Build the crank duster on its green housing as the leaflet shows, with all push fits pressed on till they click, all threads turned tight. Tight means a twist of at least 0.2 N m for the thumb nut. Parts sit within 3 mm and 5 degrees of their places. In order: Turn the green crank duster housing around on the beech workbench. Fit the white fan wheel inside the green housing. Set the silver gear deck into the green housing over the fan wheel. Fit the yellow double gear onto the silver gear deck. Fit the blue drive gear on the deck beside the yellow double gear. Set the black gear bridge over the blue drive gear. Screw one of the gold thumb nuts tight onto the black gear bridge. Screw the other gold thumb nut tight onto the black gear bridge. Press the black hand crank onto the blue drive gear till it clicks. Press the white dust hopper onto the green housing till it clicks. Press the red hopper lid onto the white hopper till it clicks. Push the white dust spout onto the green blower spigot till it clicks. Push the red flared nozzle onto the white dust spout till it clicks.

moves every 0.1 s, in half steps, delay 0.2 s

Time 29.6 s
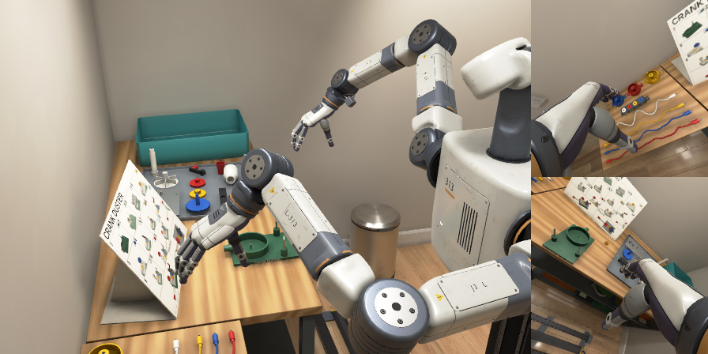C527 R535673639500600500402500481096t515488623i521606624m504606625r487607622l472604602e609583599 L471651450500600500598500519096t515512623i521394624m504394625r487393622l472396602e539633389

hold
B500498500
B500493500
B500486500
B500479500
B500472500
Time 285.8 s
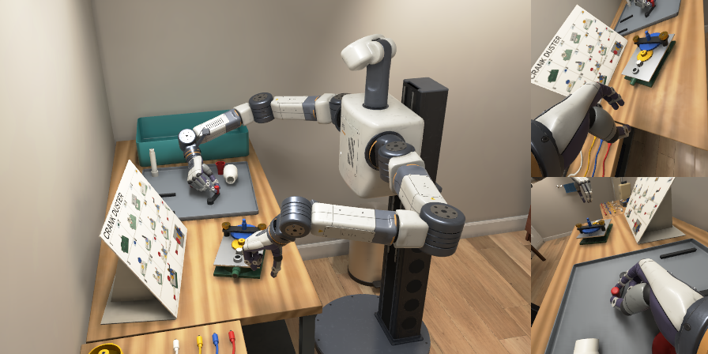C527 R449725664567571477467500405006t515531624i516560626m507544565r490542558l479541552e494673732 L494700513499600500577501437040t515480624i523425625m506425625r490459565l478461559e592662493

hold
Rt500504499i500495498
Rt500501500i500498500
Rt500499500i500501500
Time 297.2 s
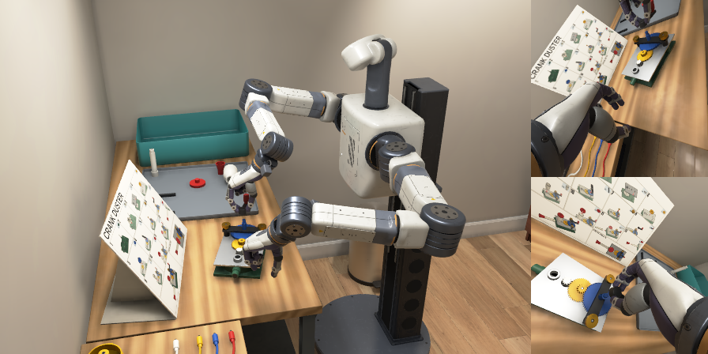C527 R478700584500600500401500513016t515531624i524562625m506562625r490543556l478541551e488643662 L495701513500600500577501437040t515480624i523425625m506425625r490459565l478461559e592662493

hold
R500502500
hold
hold
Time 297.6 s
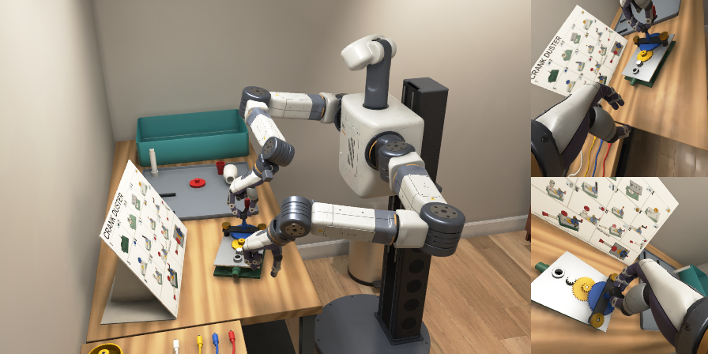C527 R479702583500600500401500513016t515531624i524562625m506562625r490543556l478541551e488644661 L495700513499600500577501437040t515480624i523425625m506425625r490459565l478461559e592662493

hold
hold
R499500501500498497500
R499500501501498496500
R500500500503500497500
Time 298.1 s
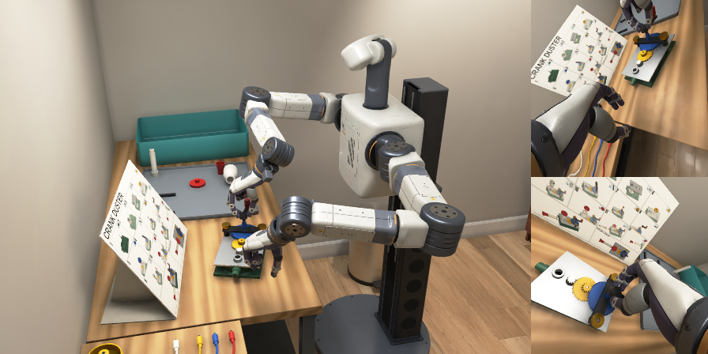C527 R479702583500600500401500513016t515531624i524562625m506562625r490543556l478541551e488645662 L495700513499600500577501437040t515480624i523425625m506425625r490459565l478461559e592662493

R500500500504500496500
R500500500504500496500
R500500500504500496500
R500500500504500496500
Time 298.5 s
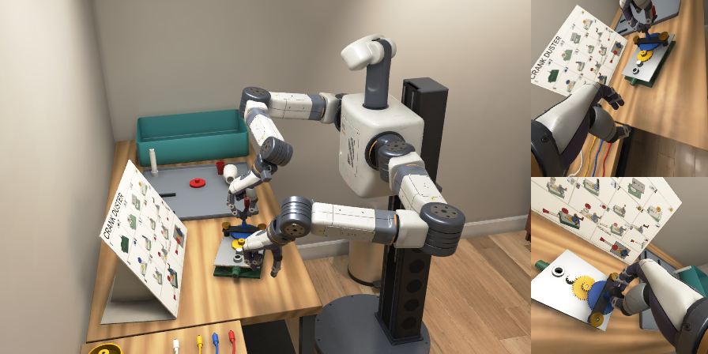C527 R479702584503600502401503512016t515531624i524562625m506562625r490543556l478541551e488645661 L495700513499600500577501437040t515480624i523425625m506425625r490459565l478461559e592662493

R499502499503500494500
R499502499501500496500
R500502500503500497500m499491496
R500506500
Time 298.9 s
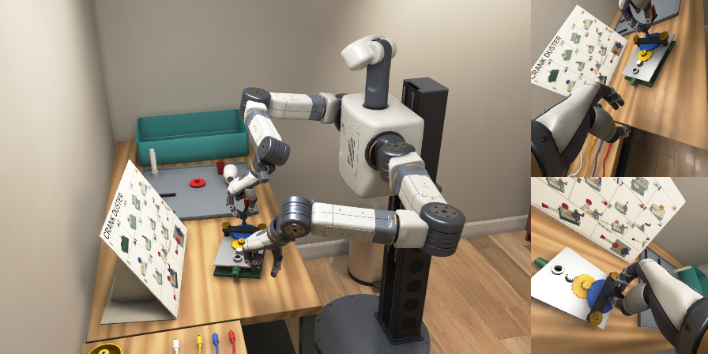C527 R479702584507600504401506512016t515531624i524562625m506562625r490543556l478541551e488645661 L494700513500600500577501437040t515480624i523425625m506425625r490459565l478461559e592662493

R500510500501500499500
R500512500
R500512500
R500512500
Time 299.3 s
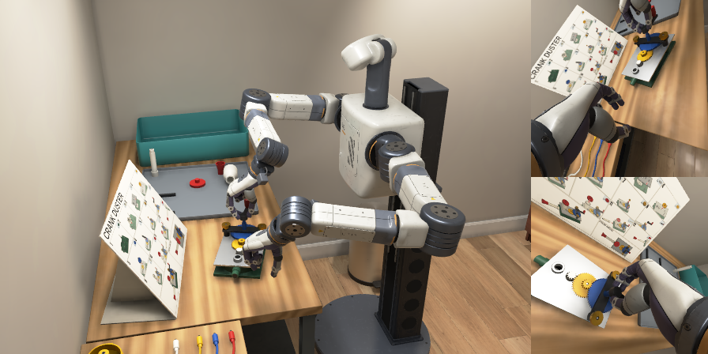C527 R479704584508599506401508513016t515531624i524562625m506561625r490543556l478541551e488646660 L494700513499600500577501437040t515480624i523425625m506425625r490459565l478461559e592662493

R500512500
R500510500
hold
R500500500
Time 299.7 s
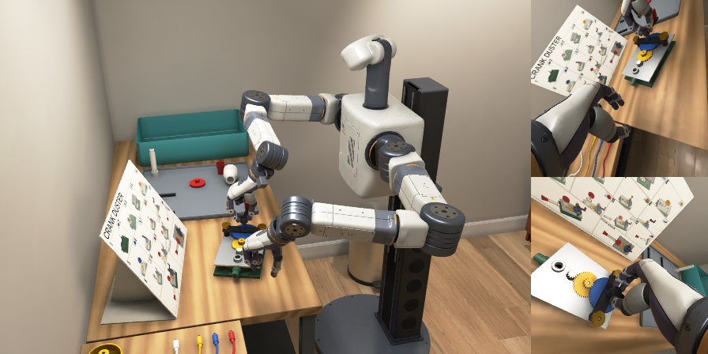C527 R479706584508600506401508513016t515531624i524562625m506561625r490543556l478541551e488648660 L494700513499600500577501437040t515480624i523425625m506425625r490459565l478461559e592662493

hold
hold
hold
hold
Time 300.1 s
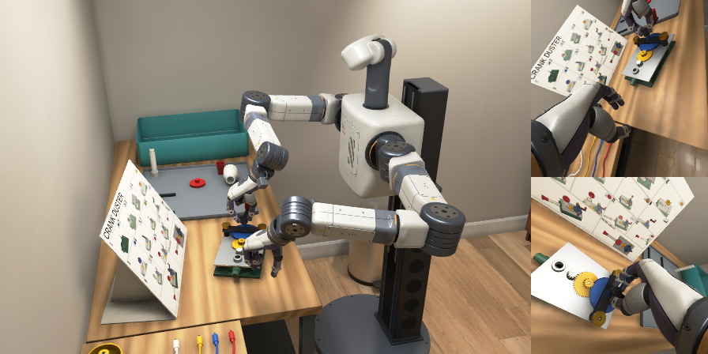C527 R479706584508600506401508513016t515531624i524562625m506561625r490543556l478541551e488648660 L494700513499600500577501437040t515480624i523425625m506425625r490459565l478461559e592662493

hold
Rt500520493i498490497m500490496
R500504500t503535484i497483493m500483491r500500501l500500501
R500508500t505545475i496477490m499478488
R500510500t506545474i497477489m499477487
R500514500t506546473i499476489r500501499
R501518501l500500499
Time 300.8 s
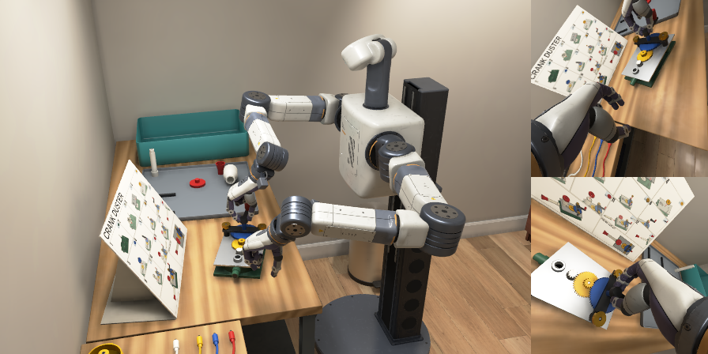C527 R478707584508600505401507513014t514531624i518562624m506560624r490543557l478542552e488648660 L495700513499600500577501437040t515480624i523425625m506425625r490459565l478461559e592662493

R501520501
R500524503e496524502
Re496526502
hold
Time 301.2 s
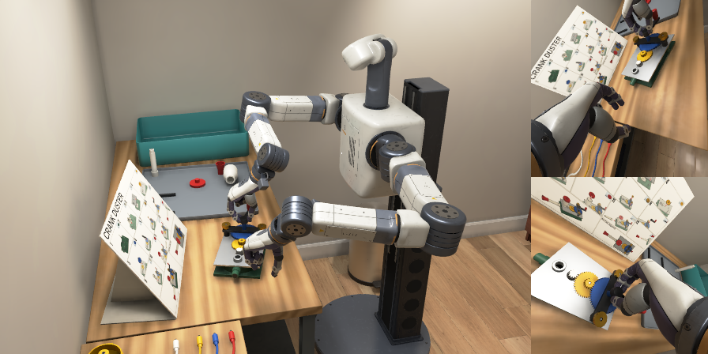C527 R479707583507600505401506512013t514532624i520561624m504559623r490543556l478542551e488649660 L495700513499600500577501437040t515480624i523425625m506425625r490459565l478461559e592662493

hold
hold
R500508500t506542478i501479492m501482491
R499496499t504531486i501484494m501487494
R500496497t500511497i499495499m499495498
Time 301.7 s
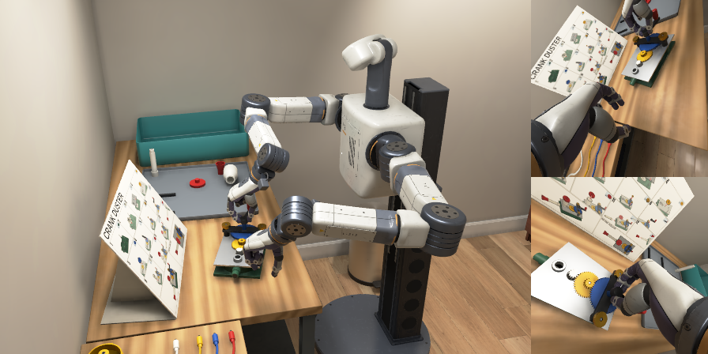C527 R479707583507600505401506512013t515532624i520561624m504559623r490543556l478542551e487650660 L495700513499600500577501437040t515480624i523425625m506425625r490459565l478461559e592662493

Rt499499500i495501500m496499499
Rt500497500i497503500m499502499
Rt500496499i498505499m499504499
Rt500492499i501510500m500509500r500498504l501499504
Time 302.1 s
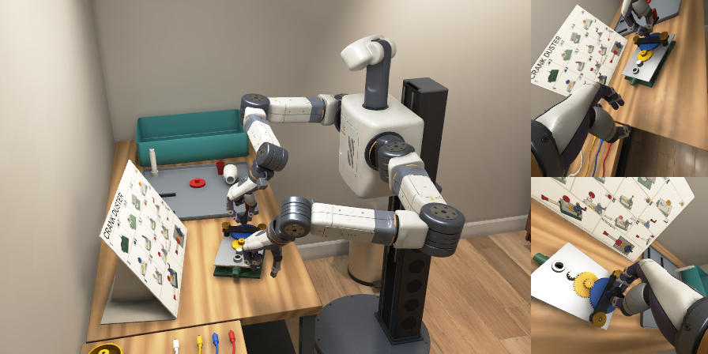C527 R479707583508600506401507513018t515529624i520563625m504561624r490543556l478542551e487650660 L494700513500600500577501437040t515480624i523425625m506425625r490459565l478461559e592662493

Rt500494500i503510500m501510501l501499503
Rt500497501i503503501m502506502r500498507l501498506
R500498500t500499501i502499501m502502501r500499504l500499503
R500490500497500503500i501498500r500500504l500500503
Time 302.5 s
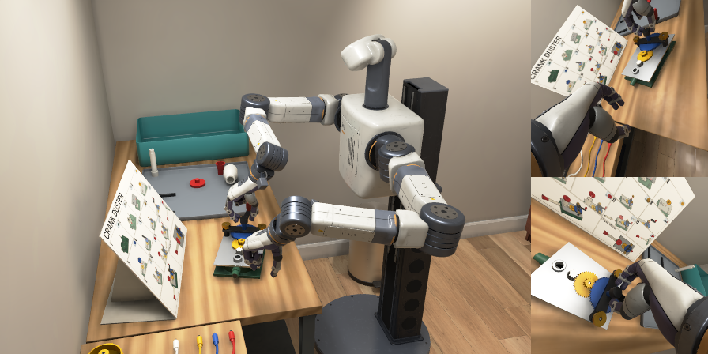C527 R479706583508599506401508512034t514522624i522573625m504570624r490541559l478540554e487650660 L494700513499600500577501437040t515480624i523425625m506425625r490459565l478461559e592662493

R501482501495500509500r500500502l500500502
R501478501493500510500i501500500r500500502
R501478501493500507500t501501500r500500502
R499486501496500504500l501500501
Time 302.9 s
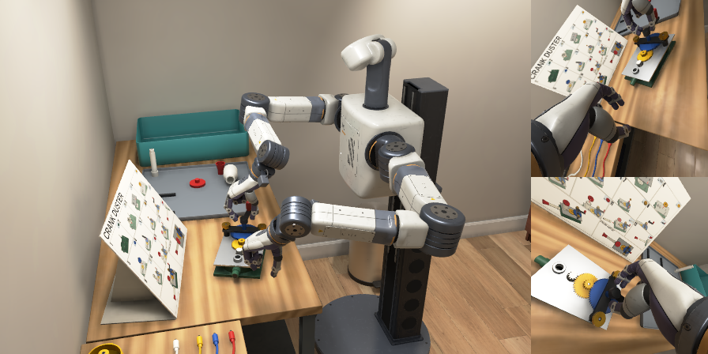C527 R479704583504600503401504512034t514522624i523571625m506571625r490541564l478540558e487648661 L494700513500600500577501437040t515480624i523425625m506425625r490459565l478461559e592662493

R500496500r500499501
hold
Rt500505500i500495500m500495500l500500501
hold
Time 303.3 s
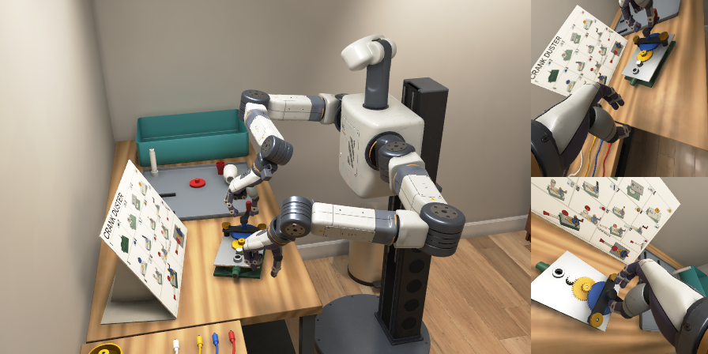C527 R479701583502600501401501512033t515522625i524571625m506571625r490540566l479539559e487647662 L494700513500600500577501437040t515480624i523425625m506425625r490459565l478461559e592662493

Rt500505500i500495500m500495500
Rt500505500i500495500m500495500
Rt500505500i500495500m500495500
Rt500504500i500494500m500495500
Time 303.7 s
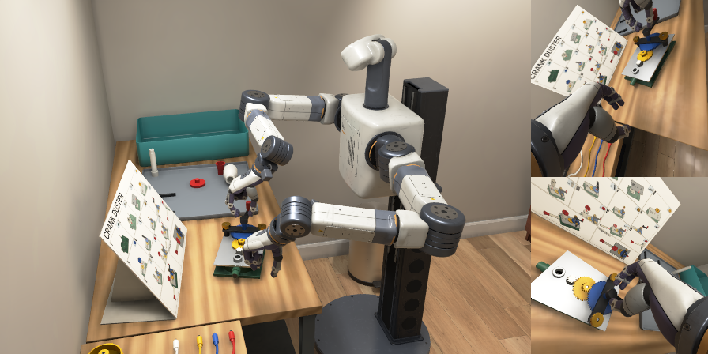C527 R479701583502600501401502512023t515527625i524566625m506566625r490540566l479539560e487647662 L494700513500600500577501437040t515480624i523425625m506425625r490459565l478461559e592662493

Rt500505500i500494500m500495500
Rt500505500i500494500m500495500
Rt500505500i500494500m500495500
Rt500505500i500494500m500495500
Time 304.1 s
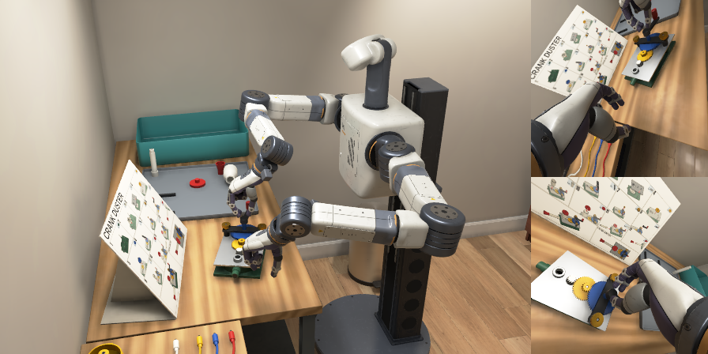C527 R479702583502600501401502512011t515533625i524559626m506559625r490540566l479539560e487647662 L494700513499600500577501437040t515480624i523425625m506425625r490459565l478461559e592662493

Rt500505500i500494500m500495500
Rt499505500m500495500
Rt500503499m500499499
R499502501t500509497i498495498m500495498r500500499l500500499
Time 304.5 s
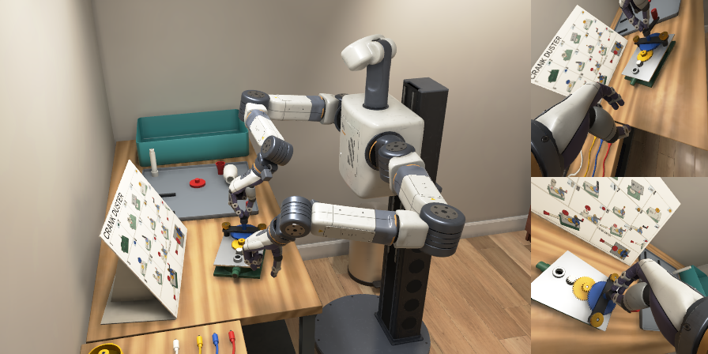C527 R479702583502600501401502512000t516539625i524552626m506553626r490540566l479539560e487647662 L494700513499600500577501437040t515480624i523425625m506425625r490459565l478461559e592662493

R499506501t502518493i497491496m499491496r500500497l500500497
R500508500t502521491i497490495m499489495l501500497
R500508500t502512496i499494498m500495498r500500497l501501497
R500510500t501502500i500499500m501500500r500500497l501501498
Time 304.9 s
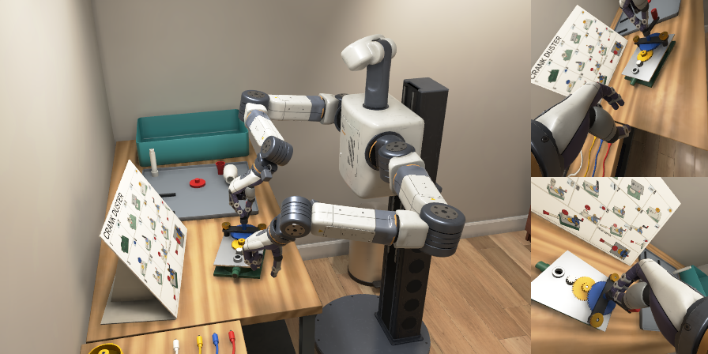C527 R478702583502600501401502512000t515543624i523550625m506550625r490540564l478539558e487648662 L494700513499600500577501437040t515480624i523425625m506425625r490459565l478461559e592662493

R500510500t500501500m500500499r500500497l500500498
R500514500t500501499i500500499m499500500r500501498l500500498
R500518500t501510496i499496498m499495498l500500499
R500524500t503524489i497489495m499488494
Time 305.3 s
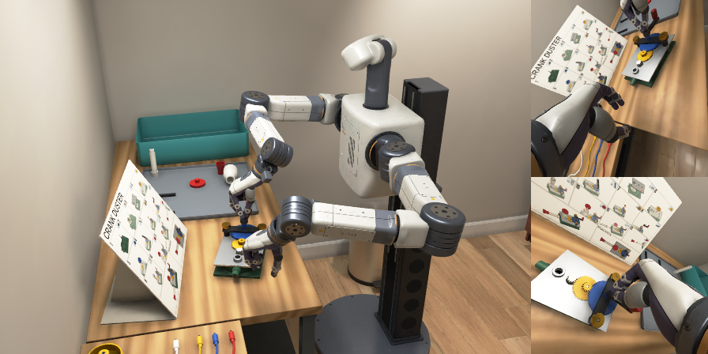C527 R479703583501600500401501512000t515543624i524550625m506551625r490540561l479540555e487648662 L495700513499600500577501437040t515480624i523425625m506425625r490459565l478461559e592662493

R500526500t504530485i495486493m499486491r499501498l500501498
R503526500m499487492
Rt504526486i494489494r500501498
Ri494491496r500501498l500501498
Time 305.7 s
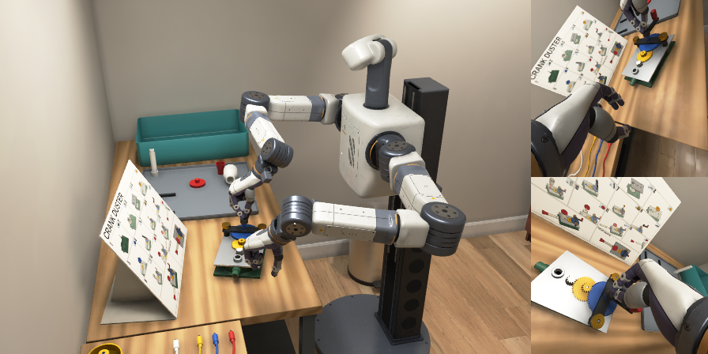C527 R478703584500600500401500513000t516548622i526546624m506548624r490541559l478541553e487649662 L495700513499600500577501437040t515480624i523425625m506425625r490459565l478461559e592662493

R504524498
Rt504528483i494488494m498486491r500501499
R501528501t507536476i495480489m498482488
R502530504
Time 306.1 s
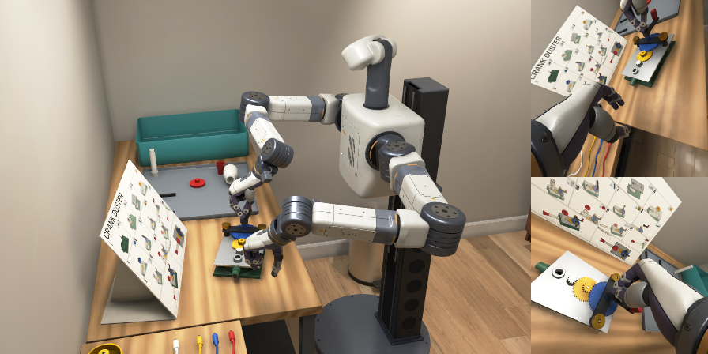C527 R478704583500600499401500512000t514548622i521548625m506548624r490542557l478542551e487649662 L495700513499600500577501437040t515480624i523425625m506425625r490459565l478461559e592662493

R504532501t506535477i494484491
R506534500t506530480i495486492m499484489
Rt505528482i495487493m499485491l501499501
Rt505527483i496488494m499486492r499501499l501500500
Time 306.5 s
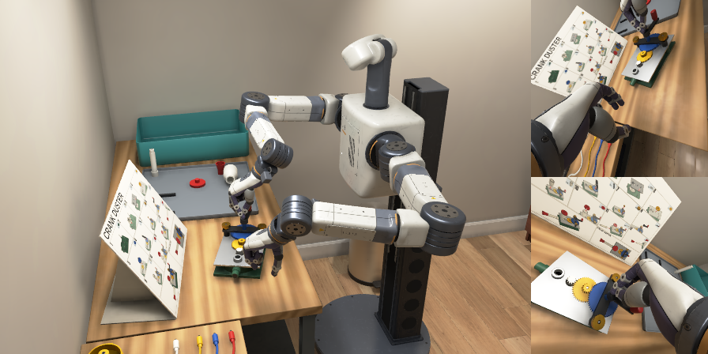C527 R478704583500600499401500513000t515550622i523545624m506548624r490542556l478542551e487649662 L495700513499600500577501437040t515480624i523425625m506425625r490459565l478461559e592662493

R504534501t504524485i497490495m499488493r500501498l500501498
Rt502517490i499494497m499492496l500501498
Rt501510494i502496499m498495498r500501498l499501498
Rt503520489i501492497m500491495
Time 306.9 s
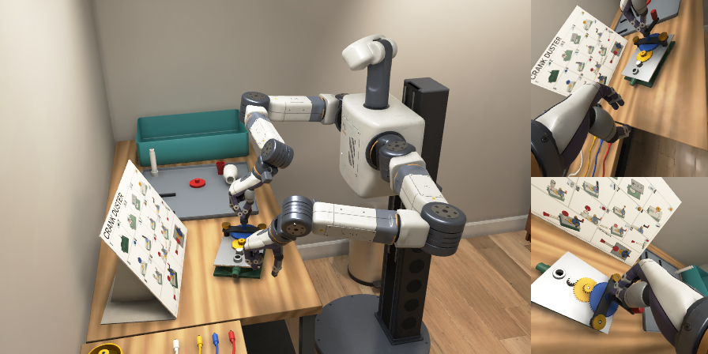C527 R478704583500600499401500513000t513548622i521546624m505548623r490543555l478543550e487649662 L495700513499600500577501437040t515480624i523425625m506425625r490459565l478461559e592662493

R506534500t506533477i496487493m501485491r499500500l500500501
R506532497t507537473i495487491m500483488r500500501
R506522497i495487491e501500496
R506510503t506534475i495484490m498482487r500500501l501499501
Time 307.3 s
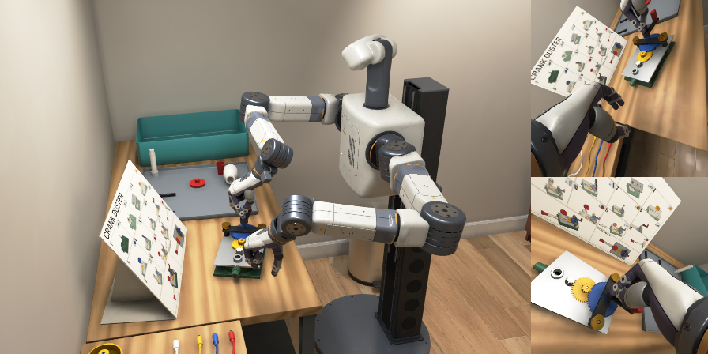C527 R478704583500600499401500513000t515552620i522544623m505547623r490543555l477543550e487649662 L495700513499600500577501437040t515480624i523425625m506425625r490459565l478461559e592662493

R504498504
R503486503t507532476i494482489m498481487
R502472504t504525483i496486493m498486491r500501498l500501499
R500464511499498501500t502520486i497489495m498489493
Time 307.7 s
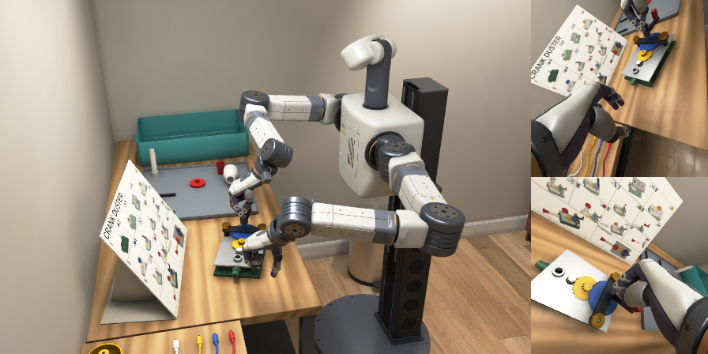C527 R478703584502600500401502512000t516554619i523545623m506547623r490543556l478542551e487648662 L494700513500600500577500437040t515480624i523425625m506425625r490459565l478461559e592662493

R497462538497498503500t500505495i501500501m499501500r500499501l500499501
R492462567497496506500t497474503i506524505m500526505r500497505l501498505
R489464591496494507500t497455503i507540504m500538505r500497507l501497508e485476595
R488468601495494506500t496450504m499542505r500498509l501498508e488478612
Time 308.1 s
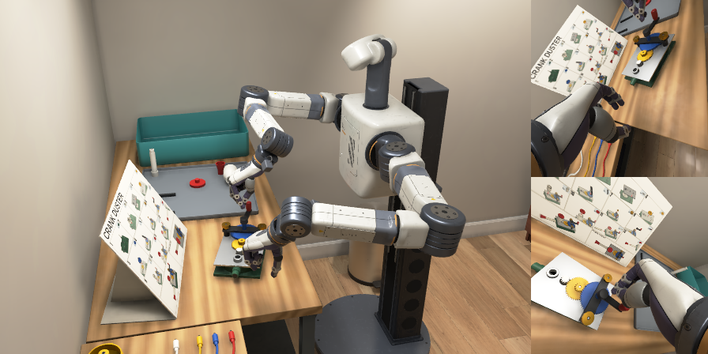C527 R478695591499600499401499511000t515553618i524549625m505549623r490542557l478541551e485644670 L494700513499600500577501437040t515480624i523425625m506425625r490459565l478461559e592662493

R490476605495494506500t499466500i500527499m499526500r500499507e494486618
R488482607495494506500t501486500i498515499l500500502e502496622
R488492607495494506500i498513498m501503499l500500501e510504624
R487498608496494507500t501499501i499509498m501500499e519510630
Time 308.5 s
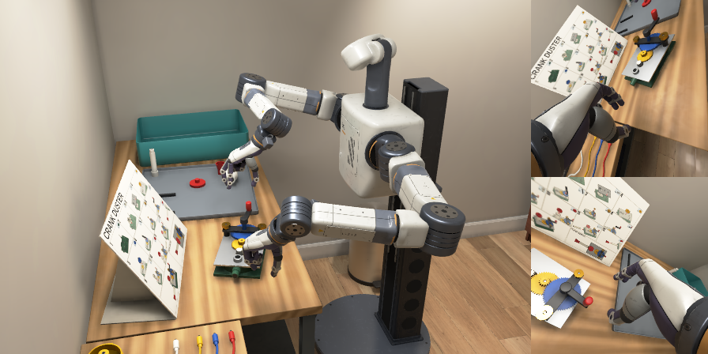C527 R475689613494600494400494506069t512504622i526585629m504591627r490540566l479539559e484640696 L494700513499600500577501437040t515480624i523425625m506425625r490459565l478461559e592662493

R488502609496494507500i500505498e530516629
R488504607493494507500t501500500i500504498e543520630
R488508607493494507500i500504498
R488510607495494506500t501500501i500504498
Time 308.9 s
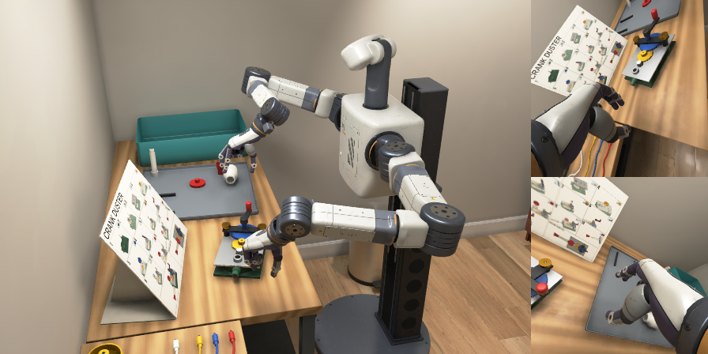C527 R473689636489599489401489502072t513503623i525590628m505591626r490540566l478539560e491644724 L494700513499600500577501437040t515480624i523425625m506425625r490459565l478461559e592662493

R490512608495494506500t501500501i499504497m501499499
R488514609495496506500
R488518607493496507500
R487524605493494507500i500499499
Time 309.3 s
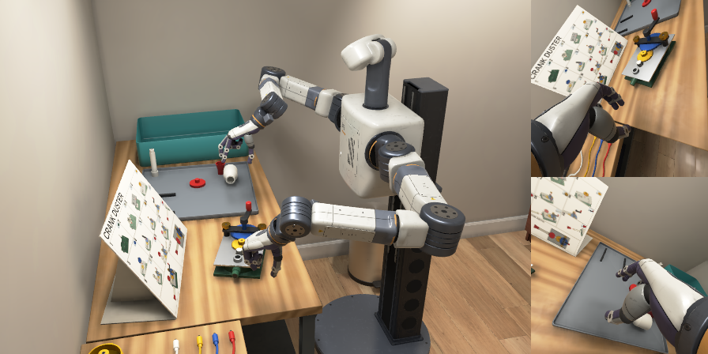C527 R470691659485598484401484498073t515503624i524592627m506590625r490540566l478539560e509652751 L494700513499600500577501437040t515480624i523425625m506425625r490459565l478461559e592662493

R488530604493494504500
R488536604493496504500
R490540602493496507500
R489546597493496507500
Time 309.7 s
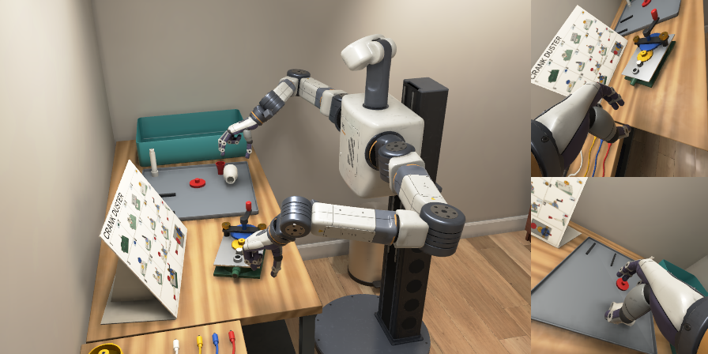C527 R468697681481596479402480495072t515503624i524591626m506590625r490540566l478539560e537660769 L494700513499600500577501437040t515480624i523425625m506425625r490459565l478461559e592662493

R489552582493496504500
R490554564e563510509 Le500498500
R491546539497500503500
R493532513499500501500
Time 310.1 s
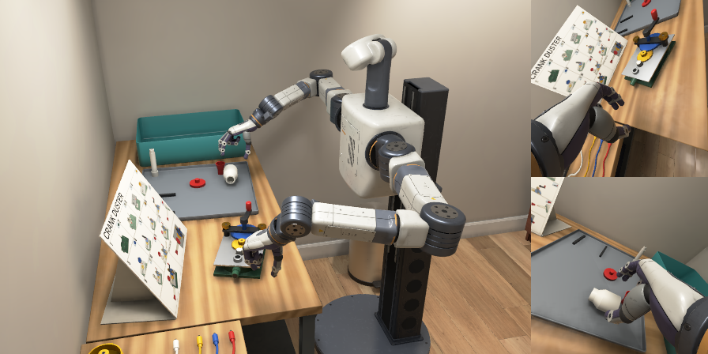C527 R466708699479594474403476493072t515503624i524591626m506590625r490540566l478539560e557663774 L495700513500600500577501437040t515480624i523425625m506425625r490459565l478461559e592662493

R497520500
R497510497
hold
hold
